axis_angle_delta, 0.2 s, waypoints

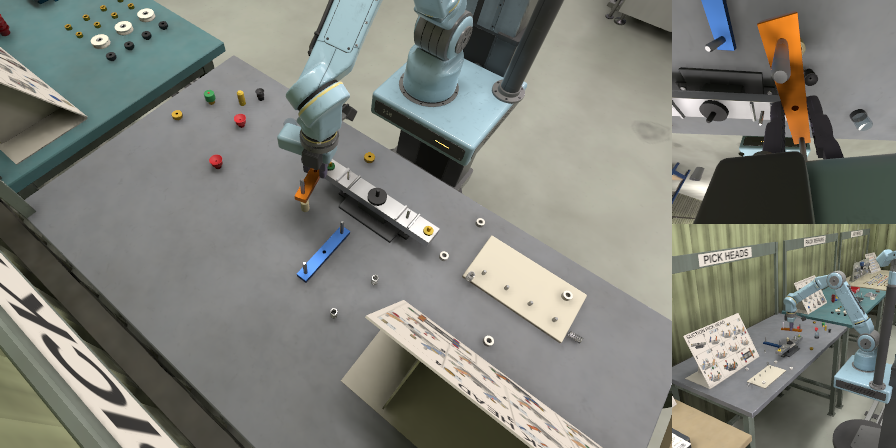R 572 40 115, 0 0 -100, 28 -96 0, 23. Base. Camera 950 380 775, -40 -31 -86, -63 77 1

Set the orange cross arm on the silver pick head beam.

position: -3.5 3.0 0.5; rotation: 0.00 0.00 -1.00 11.0; gripper: 0.0
base: 0.0 0.0 0.0
